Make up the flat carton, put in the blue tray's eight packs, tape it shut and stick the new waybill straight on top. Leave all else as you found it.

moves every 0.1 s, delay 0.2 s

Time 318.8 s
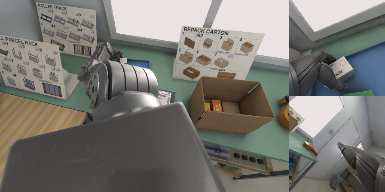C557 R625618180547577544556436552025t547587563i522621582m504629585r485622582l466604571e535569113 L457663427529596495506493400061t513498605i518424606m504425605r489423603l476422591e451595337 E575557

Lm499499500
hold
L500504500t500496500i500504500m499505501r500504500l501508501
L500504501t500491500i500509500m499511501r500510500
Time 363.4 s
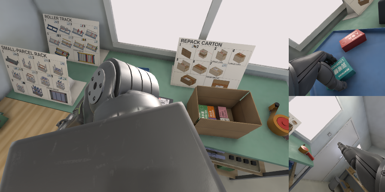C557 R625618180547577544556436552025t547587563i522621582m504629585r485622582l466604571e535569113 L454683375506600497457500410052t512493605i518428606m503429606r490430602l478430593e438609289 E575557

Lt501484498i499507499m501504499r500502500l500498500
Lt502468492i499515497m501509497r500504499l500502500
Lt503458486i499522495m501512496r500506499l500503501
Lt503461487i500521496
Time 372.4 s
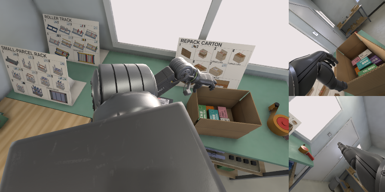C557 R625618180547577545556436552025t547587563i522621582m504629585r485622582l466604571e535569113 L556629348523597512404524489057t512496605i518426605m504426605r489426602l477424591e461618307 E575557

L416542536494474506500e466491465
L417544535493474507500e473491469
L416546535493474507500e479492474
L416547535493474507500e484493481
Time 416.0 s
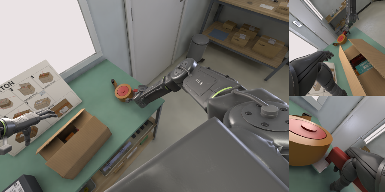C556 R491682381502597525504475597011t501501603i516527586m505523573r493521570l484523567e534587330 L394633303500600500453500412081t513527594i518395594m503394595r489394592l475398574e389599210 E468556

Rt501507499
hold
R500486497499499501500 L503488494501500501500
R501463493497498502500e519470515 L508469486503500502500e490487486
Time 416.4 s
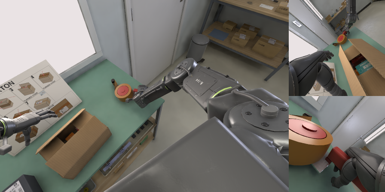C556 R491682381502597525504475597000t503513602i516527585m505523573r493521570l484523567e534587331 L394633303500600500453500412081t513527594i518395594m503394595r489394592l475398574e389599210 E468556

R501443483495496505500e535454520 L511459476509501505500e488482469
R502435468491492508500t501504499e548448519 L513463468516502508500e491481450
R504437452488486511500t502508498e559454510 L513475466522503507500
R504443439485479513500t502510497e568464499 L513485470524504502500
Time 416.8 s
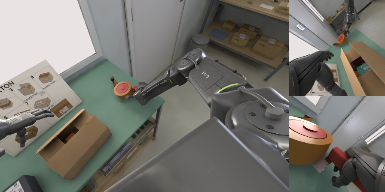C556 R491672378500597522502478597000t503514602i516527586m505523573r493521570l484523567e539581333 L396625299497600505453503412081t513527594i518395594m503394595r489394592l475398574e387596206 E468556

R503449431486473513500t502508496 L512488479518505494500
R502455426487467513500t501505497 L510486491508504486500
R500462423490463511500t500503497 L507482502495503482500
R500469420494460509500 L505479510482501482500
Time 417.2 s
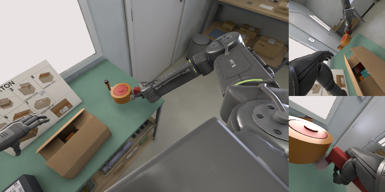C556 R491655360485599507482491598000t506524598i516528586m505523573r493521570l484523567e558567336 L399619292497596528449522417081t513527594i518395594m503394595r489394592l475398574e386591189 E468556

R498477418499458505500 L503482510476499491500e483490544
R498487416504458502500t500501499e523505486 L501489504477497505500e482483537
R496502416509459496500r500500496e504518493 L499495498483497513500e485481522
R495518417515462490500e484535498 L499498495491497512500
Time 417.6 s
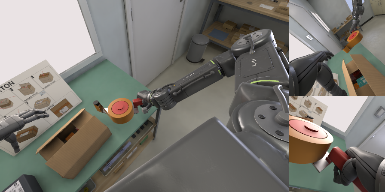C556 R490646332479598494439492579000t506526596i516528586m505523573r493521570l484522567e575563329 L401614294511599508452512413081t513527594i518395594m503394595r489394592l475398574e382589198 E468556

R494523431516470489500e476538501
R495517455512481493500
R497508478t500502499
hold
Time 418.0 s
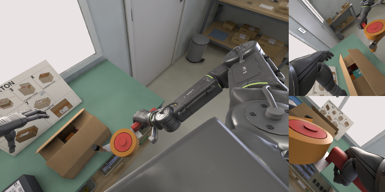C556 R489651312490599503416490554000t506526596i516527586m505523573r493521570l484522567e571571330 L400613293501600500453500412081t513527594i518395594m503394595r489394592l475398574e380586201 E468556

hold
R502499499498500501500
R501498499
hold
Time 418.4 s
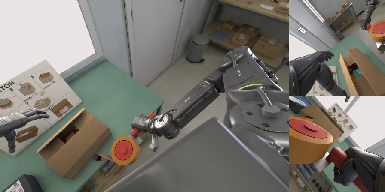C556 R488653309492599506414489549000t506527595i516527586m505523573r493521570l484522567e569575329 L400614293500600500453500411081t513527594i518395594m503394595r489394592l475398574e380586201 E468556

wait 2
R501499499
hold
R501500498
R500499498
hold
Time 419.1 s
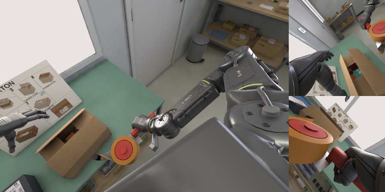C556 R488653309491599506414490549000t506527595i516528586m505523573r493521569l484522567e569575329 L400614293500600500453501412081t513527594i518395594m503394595r489394592l475398574e380586201 E468556

R500498499
hold
B500500501
B495503510
B487508527
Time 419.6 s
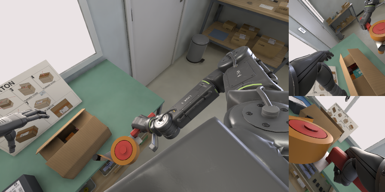C556 R488653309491599506414490549000t506527595i516528586m505523573r493521569l484522567e569575329 L400614293500600500453501412081t513527594i518395594m503394595r489394592l475398574e380586201 E468556

B478513546
B473516558
B470517561
L499499497500500500500 B473515555
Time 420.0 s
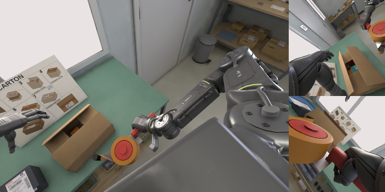C556 R488653307491599505414490549000t506527595i516528586m505523573r493521569l484522567e569575326 L400613292500600500453500412081t513527594i518395594m503394595r489394592l475398574e379585198 E468555

B479512543
R503500504498500501500 L503500505 B489507525
B494504514
B492507520
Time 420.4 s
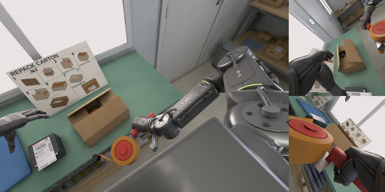C555 R489653310492599506414490549000t506527595i516528586m505523573r493521569l484522567e570575332 L400613293501600501453501412081t513527594i518395594m503394595r489394592l475398574e381586204 E468556

B484514537
B477520553
B474523561
R498496492 B474523560
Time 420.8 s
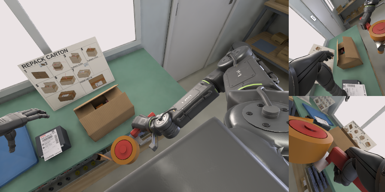C556 R488653307491600504414490549000t506527595i516528586m505523573r493521569l484522567e568574325 L400614292500600499453499412081t513527594i518395594m503394595r489394592l475398574e379585198 E468555

B478519550
B486513534
hold
hold
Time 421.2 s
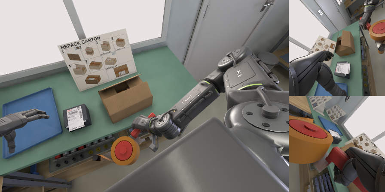C555 R489653309492600506414490549000t506527595i516528586m505523573r493521569l484522567e571575332 L401614293501600501453501412081t513527594i518395594m503394595r489394592l475398574e382586204 E468556

hold
hold
hold
hold
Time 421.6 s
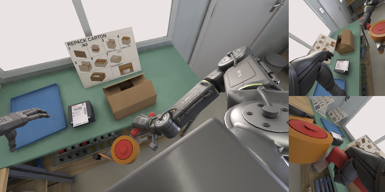C556 R488653309491600505414490550000t506527595i516528586m505523573r493521569l484522567e569575328 L400614293500600500453500412081t513527594i518395594m503394595r489394592l475398574e380586201 E468556

hold
hold
hold
hold
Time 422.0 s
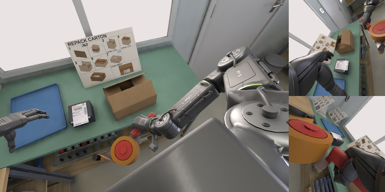C556 R488653309492599505414490549000t506527595i516528586m505523573r493521569l484522567e569575330 L400614293500600500453500412081t513527594i518395594m503394595r489394592l475398574e380586202 E468556

hold
hold
hold
R501501499 L501502499
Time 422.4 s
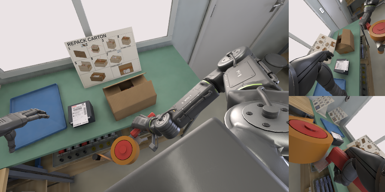C556 R488653308491599505414490549000t506527595i516528586m505523573r493521569l484522567e569575329 L400614293500600500453500412081t513527594i518395594m503394595r489394592l475398574e380586201 E468556

R501506500e500506500 L501507500e500508501
R500512500e500513500 L501513500e500514501
R500518499e500520501 L501519499e500521501
R500523499e500525500 L500524499e500526501
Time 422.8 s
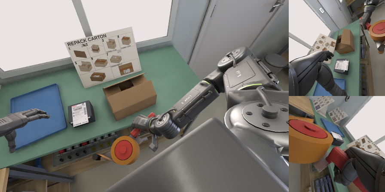C556 R488653309491599505414490549000t506527595i516528586m505523573r493521569l484522567e569575329 L400614293500600500453500412081t513527594i518395594m503394595r489394592l475398574e380586201 E468555

R501529499e500529500 L500530498e501530500
R501534499e499532499 L501535499e501532500
R501532499e499532499 L501534499e501532500
R501531499e500531500 L501533499e501532501
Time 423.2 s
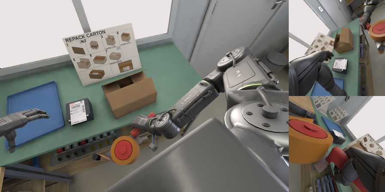C556 R488653309491599505414490549000t506527595i516528586m505523573r493521569l484522567e569575329 L400614293500600500453500412081t513527594i518395594m503394595r489394592l475398574e380586201 E468556

R501530499e500531500 L501532499e501532501
R501530499e500531500 L501531499e501532501
R500530499e500531500 L501530499e500531501
R500529499e500531500 L501530499e500531501
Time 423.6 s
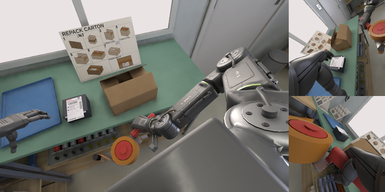C556 R488654309492600505414490549000t506527595i516528586m505523573r493521569l484522567e568575329 L400615293500600500453500412081t513527594i518395594m503394595r489394592l475398574e380586201 E468556

R500529499e501531500 L501530499e500531501
R501529499e501530500 L501530499e500532501
R501529499e501530500 L500530499e500532501
R501529499e501530500 L500530499e500532501
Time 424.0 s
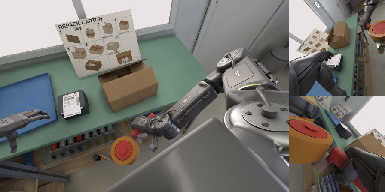C556 R488655309491599505414490549000t506527595i516528586m505523573r493521569l484522567e568576329 L400615293500600500453500412081t513527594i518395594m503394595r489394592l475398574e380586201 E468556

R501530499e501531500 L500531499e501532501
R501529499e501531500 L501531499e501532501
R501528499e501530500 L501530499e500531501
R500529499e500531500 L501531499e500531501
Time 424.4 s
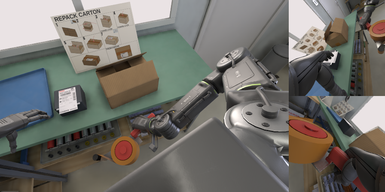C556 R488654309491599505414490549000t506527595i516528586m505523573r493521569l484522567e568575329 L400615293500600500453500412081t513527594i518395594m503394595r489394592l475398574e380586201 E468556

R500529500e500531500 L501530499e500531501
R500530500e500531500 L501530499e500532501
R501530499e501531500 L501530499e501532501
R501529499e501530500 L501530499e501531501
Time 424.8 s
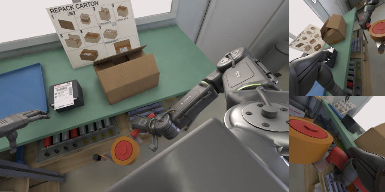C556 R488654309491599505414490549000t506527595i516528586m505523573r493521569l484522567e568575329 L400615293500600500453500412081t513527594i518395594m503394595r489394592l475398574e380586201 E468556

R501526499e501528500 L501527499e500530501
R500521499e502525500 L500522499e499527502
R500515499e501519500 L500516499e499521502
Re501511500
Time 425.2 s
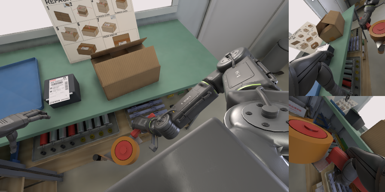C556 R488654309491599505414490549000t506527595i516528586m505523573r493521569l484522567e568575329 L400615293500600500453500412081t513527594i518395594m503394595r489394592l475398574e380586201 E468556

R501503499
hold
hold
hold
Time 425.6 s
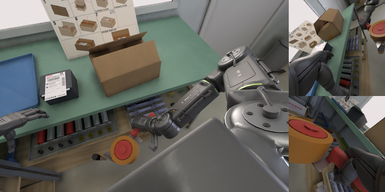C556 R488653309491599505414490549000t506527595i516528586m505523573r493521569l484522567e569574329 L400613293500600500453500412081t513527594i518395594m503394595r489394592l475398574e380586201 E468556

E501497
E509480
E520457
E527442
E525447
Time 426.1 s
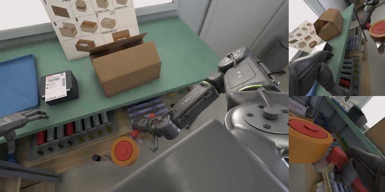C554 R489653308492599505414490551000t506527595i516528586m505523573r493521569l484522567e570575328 L401614294500600500452500412081t513527594i518395594m503394595r489394592l475398574e379586203 E469553

hold
hold
hold
hold
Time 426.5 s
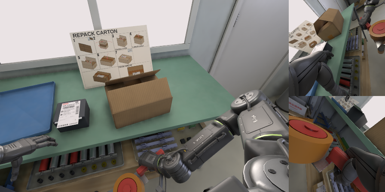C542 R497657306492599506420490559000t506527595i516528586m505523573r493521569l484522567e579579317 L407618300500600500444500417081t513527594i518395594m503394595r489394592l475398574e377590211 E474542

hold
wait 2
R507493503506490490500 L516491508507505486500t500495503i500506504m500506504r500506504l501505505
R514487508513481479500e498487505 L531481518513509472500t500489507i500511508m500512508r500511508l501510509
R521479514518471471500e503480504 L543471526519511460500t500488507i500512508m500513508r500512508l501511509
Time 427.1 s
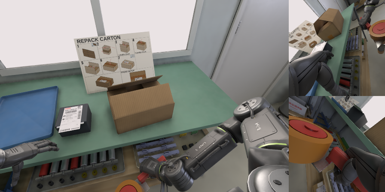C541 R497657305492600506420490559000t506527595i516528586m505523573r493521569l484522567e579579317 L408618300501600500443500418081t513527594i518395594m503394595r489394592l475399574e377590211 E474541

R525472519518467470500e509473502 L545466529522510455500i500511507m500511506r500511507l500509507
R527462525516465473500e520465496 L544460530523506452500m500506503r500506503l500504503
R528453530513465477500e530458489 L543455530523503451500t500497502r500504502l500503502
R527444535509468483500e540458476 L539449531522498451500t500496502
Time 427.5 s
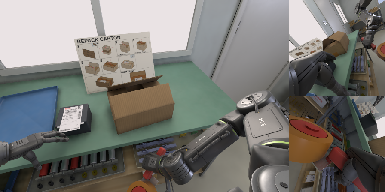C541 R504651311517595526406507533000t506527595i516528586m505523573r493521569l484522566e580574318 L422609308541590516442538428081t513515601i518408603m503408604r489407601l476410584e381597214 E474541

R525437539505471489500 L535445531520494452500t500496501i500506502m500504501
R523431542501475496500 L529440533518488454500t500501499i500501500m500501500e556538526
R520428544498479502500 L523437535514483457500t500499500e555532527
R518426546496483507500 L515435538509478461500i500497499m500498500
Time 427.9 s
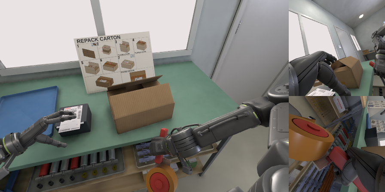C542 R513634322522587543403524501000t506527595i517528586m505523573r493521569l485522566e591561312 L435592319578552533474576441081t513510603i518413605m503412605r489410602l476412586e394611221 E474541

R515427545495486511500 L509437540504475467500t500499501m500499500
R511437537495490511500 L503448536500477476500e494490523
R508450528496493510500 L501461530498481484500e462469517
R506462521497496508500 L502471524497486491500e428435514
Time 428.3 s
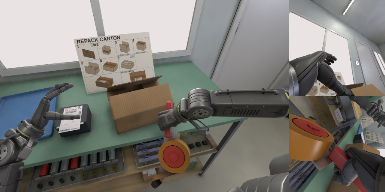C542 R519611338507590543403517480000t506527595i517528586m505523573r493521569l485522566e604554297 L440570334581514557523582447081t513511603i518411604m503410605r489410602l476412586e407618232 E474541

R505469517497497506500 L498478520496487494500e420414514
R505472516497498506500 L493483518494487495500e433413516
R507466521497497507500 L491487527489484496500e455415526
R510454530497497511500 L495490542480480500500
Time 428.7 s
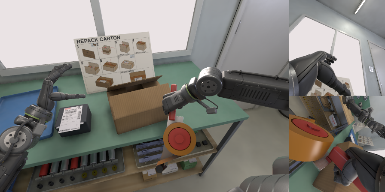C542 R520601344498591541403509476000t506527595i517528586m505523573r493521569l485522566e606554295 L442561341574509566537578449081t513511603i518411604m503410605r489410602l476412586e391604236 E474541

R512442539496496514500 L504497554471479505500
R514434544496497518500 L515510559462481511500
R514430546497497519500e495492509 L529522553456488515500e524402561
R515429547499498521500e487486517 L543531540454497517500e538404557
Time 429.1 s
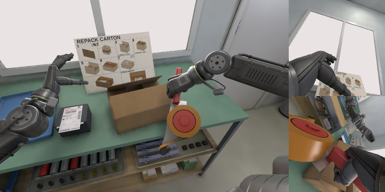C542 R523587354486591538404497472000t506527595i517528586m505523573r493521569l485522566e606552296 L441559355561522576548566442081t513511603i518411604m503410605r489410602l476412586e380577247 E474541

R516430548501499522500 L554534524455506518500
R516431549504500523500 L562535509456515517500
R518435549509501523500 L562531497460520515500
R520440550515501523500t501504497 L556523488467521512500
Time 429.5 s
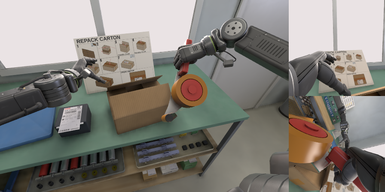C542 R527566369465586537408475470000t506527595i516527585m505523573r493521569l484522566e602549300 L454571367551565557540540418081t513511603i518411604m503410605r489410602l476412586e389549265 E474541

R523449549522502522500t502507495 L542513485477517508500
R525460546530502519500t502508493 L526506488486511505500
R525475542537503516500 L512502492493506502500
R526490536544503511500e496516507
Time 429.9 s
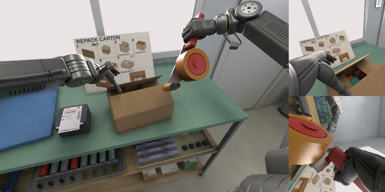C542 R533547386445566551416459464000t507530592i516527585m505523572r493521569l484522566e597545305 L471579363549585520518512402081t513511603i518411604m503410605r489410602l476412586e406529273 E474541

R527505530548502506500e497526505 Le503499501
R527518524551502501500e497533503
R524522517545502498500e497531503
R516517509530502498500e497522503
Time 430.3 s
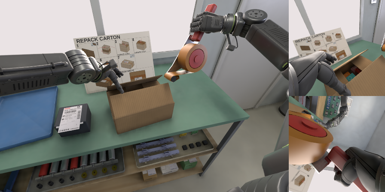C542 R542542398440529575420470448000t507531591i516526584m505523572r493521569l485522566e596549308 L473579362548586515514509401081t513511603i518411604m503410605r489410602l476412586e409528274 E474541

hold
hold
hold
R499498497500500499500
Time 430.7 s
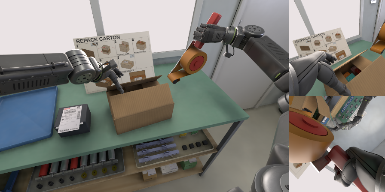C542 R547547402442504581419490442000t507531591i516526584m505524571r493521569l485522566e595557308 L473580362548586514514509401081t513511603i518411604m503410605r489410602l476412586e409527274 E474541

hold
R500498498500500499500
hold
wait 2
R498498497 L499499497
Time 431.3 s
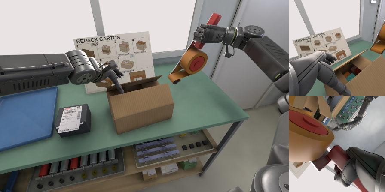C542 R547547402442504581419491442000t507531590i516526584m505524571r493521568l485522566e595557308 L473580362548586514514508401081t513511603i518411604m503410605r489410602l476412586e409527274 E474541

R497497496 L498499496
hold
R498497497500500499500
hold
hold
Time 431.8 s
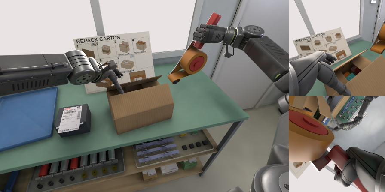C542 R546547402442504581419491442000t507531590i516526584m505524571r493521568l485522566e595557308 L472580362548586514514508401081t513511603i518411604m503410605r489410602l476412586e408527274 E474541

hold
R497509496499501498500 L499512498
R494520495498502496500 L498525498
R492529494497503494500e504509495 L498536497
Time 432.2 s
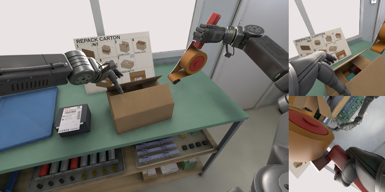C542 R546547402442504581419492442000t507531590i516526584m505524571r493521568l485522566e595557308 L472580362548586514514509401081t513511603i518411604m503410605r489410602l476412586e408527274 E474541

R491532494497503493500e504510495 L498539498
R490532494497503494500e503511496 L499537498
R490530493498502495500e503510495 L499534498
R490527493e501511497 L499530497
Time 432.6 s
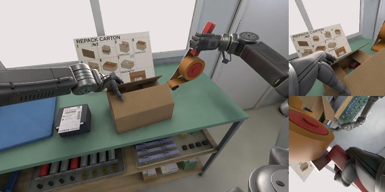C542 R544556401445509583417495445000t507531590i516526584m505524571r493521568l485522566e597559306 L472590362549586514514509401081t513511603i518411604m503410605r489409602l476412586e408532275 E474541

R489524493e500512498 L499528497
R487519494e499511499 L499523498t498498500r499502501
R485514493499500499500e499511499 L499520499t496498500r498503501
R482507493e499510499
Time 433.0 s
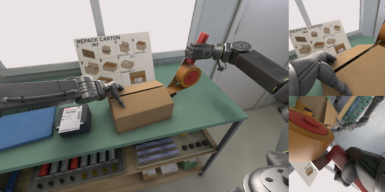C541 R541565400446512583416497446000t507531590i516526584m505524571r493521568l485522566e598562305 L472599362548586515514509401081t516512603i518411604m504410605r491408601l476412586e407538277 E474541

R480502492e499509499 Lt495498500r497504502
R479497492e498508501 Lt496495502i500502501m499502501r497502501
R479495492e498508500 Lt496491503i500504502m500503501
R479494491m500500498e498508500 L501508499500500500500t496493502i500503501m500502500
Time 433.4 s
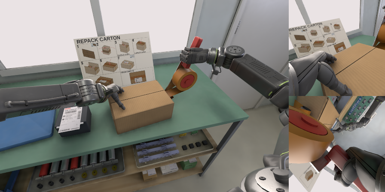C541 R536568398446512584416497446000t507531590i516526584m505524571r493521568l485522566e598565304 L471601362548586515514509401081t516511603i518411604m504410605r493408601l476412586e407541278 E474541

R480495492e497509501 Lt496495501i500501500m500501500
R485496494 Lt496497501i500499500
R491497496m500500497 Li500498500
Lt496498501m499500500
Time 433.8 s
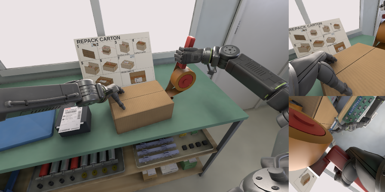C541 R530567396446512583416498446000t507531590i516526584m505524570r493521568l485523566e598568304 L471601362549586514514509401081t517510603i518414605m504411605r493408601l476412586e407540278 E474541

hold
Lt496499500
Li500498499
R496498498
